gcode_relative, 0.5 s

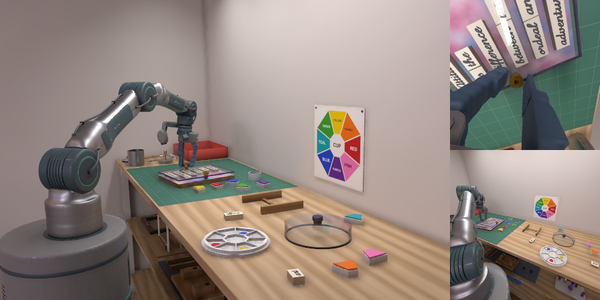R 564 500 54, -9 6 -99, -81 58 11, 33. Base. Camera -107 -1209 414, 45 88 -16, 88 -46 -3

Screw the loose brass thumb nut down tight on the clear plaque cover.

G91 G1 X0.5 Y-15.9 Z-0.4 A0.2 B-0.4 C64.2 S32.5
